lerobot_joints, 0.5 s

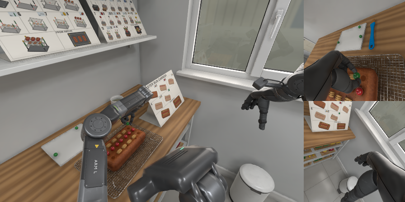R joints 139 52 -66 96 -86 115 -135, 422 -279 350, 0 0 -100, 100 0 0, 96, tips 15 -12 123, 21 106 124, 4 106 125, -13 107 122, -28 104 102. L joints 128 16 -118 56 92 -112 123, 620 250 130, 0 0 -100, 10 -99 0, 6, tips 15 -32 124, 16 -61 125, 7 -45 62, -11 -43 55, -22 -42 51. Torso joints 170. Base. Camera -32 73 679, 85 5 -52, 5 -100 0
{"right_j1.pos": 139.0, "right_j2.pos": 52.4, "right_j3.pos": -66.2, "right_j4.pos": 96.3, "right_j5.pos": -86.3, "right_j6.pos": 114.6, "right_j7.pos": -135.0, "right_grip.pos": 100, "right_thumb_x.pos": 15.0, "right_thumb_y.pos": -12.0, "right_thumb_z.pos": 123.1, "right_index_x.pos": 21.1, "right_index_y.pos": 105.7, "right_index_z.pos": 124.2, "right_middle_x.pos": 4.0, "right_middle_y.pos": 106.3, "right_middle_z.pos": 125.3, "right_ring_x.pos": -12.5, "right_ring_y.pos": 106.7, "right_ring_z.pos": 121.6, "right_little_x.pos": -28.1, "right_little_y.pos": 104.4, "right_little_z.pos": 102.2, "left_j1.pos": 127.8, "left_j2.pos": 16.1, "left_j3.pos": -118.3, "left_j4.pos": 55.9, "left_j5.pos": 92.3, "left_j6.pos": -111.8, "left_j7.pos": 122.8, "left_grip.pos": 7, "left_thumb_x.pos": 15.0, "left_thumb_y.pos": -31.6, "left_thumb_z.pos": 124.0, "left_index_x.pos": 15.5, "left_index_y.pos": -60.8, "left_index_z.pos": 124.7, "left_middle_x.pos": 6.6, "left_middle_y.pos": -45.0, "left_middle_z.pos": 62.5, "left_ring_x.pos": -10.6, "left_ring_y.pos": -43.3, "left_ring_z.pos": 55.5, "left_little_x.pos": -22.2, "left_little_y.pos": -41.7, "left_little_z.pos": 50.8, "t1.pos": 169.8, "forward.pos": 0.0, "left.pos": 0.0, "turn_left.pos": 0.0}

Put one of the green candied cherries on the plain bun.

{"right_j1.pos": 139.0, "right_j2.pos": 52.5, "right_j3.pos": -66.1, "right_j4.pos": 96.3, "right_j5.pos": -86.3, "right_j6.pos": 114.6, "right_j7.pos": -135.0, "right_grip.pos": 100, "right_thumb_x.pos": 14.9, "right_thumb_y.pos": -12.0, "right_thumb_z.pos": 123.1, "right_index_x.pos": 21.1, "right_index_y.pos": 105.6, "right_index_z.pos": 124.3, "right_middle_x.pos": 3.9, "right_middle_y.pos": 106.3, "right_middle_z.pos": 125.3, "right_ring_x.pos": -12.6, "right_ring_y.pos": 106.7, "right_ring_z.pos": 121.6, "right_little_x.pos": -28.2, "right_little_y.pos": 104.3, "right_little_z.pos": 102.2, "left_j1.pos": 126.8, "left_j2.pos": 16.4, "left_j3.pos": -117.9, "left_j4.pos": 57.1, "left_j5.pos": 92.1, "left_j6.pos": -111.0, "left_j7.pos": 124.5, "left_grip.pos": 0, "left_thumb_x.pos": 16.2, "left_thumb_y.pos": -41.6, "left_thumb_z.pos": 120.8, "left_index_x.pos": 17.4, "left_index_y.pos": -52.5, "left_index_z.pos": 122.4, "left_middle_x.pos": 6.6, "left_middle_y.pos": -45.0, "left_middle_z.pos": 62.4, "left_ring_x.pos": -10.3, "left_ring_y.pos": -42.9, "left_ring_z.pos": 55.6, "left_little_x.pos": -21.6, "left_little_y.pos": -41.2, "left_little_z.pos": 51.2, "t1.pos": 169.9, "forward.pos": 0.0, "left.pos": 0.0, "turn_left.pos": 0.0}
